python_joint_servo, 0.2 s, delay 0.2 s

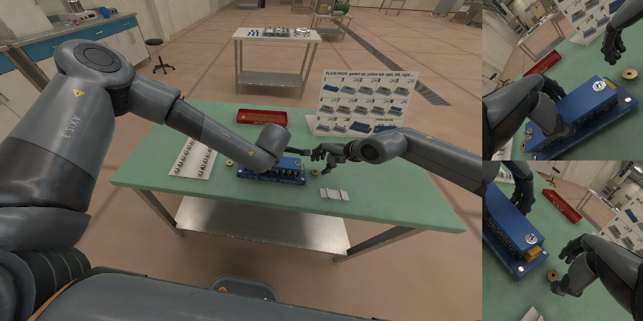R joints 44 83 -52 103 -99 41 -163, 561 -231 67, -1 8 -100, 95 31 2, 50, tips 17 14 124, 27 80 125, 6 80 125, -16 81 121. L joints 102 39 -109 114 50 -59 114, 549 -57 80, 1 -6 -100, -100 3 -1, 55, tips 17 -8 124, 27 -80 125, 6 -80 125, -15 -79 121. Torso joints 642. Base. Camera 129 11 543, 65 9 -75, 14 -99 0
right.servo_j([0.762, 1.442, -0.915, 1.799, -1.734, 0.724, -2.853])
right.gripper.move(0.050)
right.move_thumb(0.017, 0.014, 0.124)
right.move_index(0.027, 0.080, 0.125)
right.move_middle(0.006, 0.080, 0.125)
right.move_ring(-0.016, 0.081, 0.121)
left.servo_j([1.782, 0.684, -1.903, 1.986, 0.873, -1.029, 1.982])
left.gripper.move(0.055)
left.move_thumb(0.017, -0.008, 0.124)
left.move_index(0.027, -0.080, 0.125)
left.move_middle(0.006, -0.080, 0.125)
left.move_ring(-0.015, -0.079, 0.121)
torso.move(0.642)
base.move(0.000, 0.000, 0.000)

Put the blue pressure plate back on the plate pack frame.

right.servo_j([0.766, 1.439, -0.916, 1.802, -1.746, 0.726, -2.841])
right.move_index(0.027, 0.081, 0.125)
right.move_ring(-0.016, 0.080, 0.121)
left.servo_j([1.810, 0.712, -1.893, 2.011, 0.905, -1.034, 1.969])
left.gripper.move(0.068)
left.move_thumb(0.017, -0.002, 0.123)
left.move_index(0.028, -0.090, 0.125)
left.move_middle(0.006, -0.089, 0.125)
left.move_ring(-0.017, -0.088, 0.121)
